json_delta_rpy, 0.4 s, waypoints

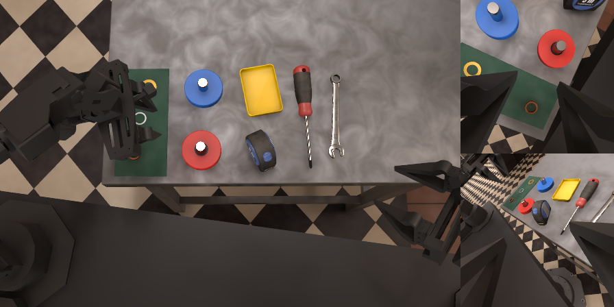R 242 -161 192, 32 81 -49, 84 -48 -24, 66. L 313 226 125, 10 -36 -93, -94 -33 2, 42. Camera 108 65 881, 22 3 -98, 14 -99 0

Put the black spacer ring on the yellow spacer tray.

{"right": {"position": {"x": 0.0, "y": -0.1, "z": -0.1}}, "left": {"position": {"x": -13.7, "y": -78.0, "z": -38.0}, "rotation": {"roll": 0.6, "pitch": -5.7, "yaw": 1.4}}}
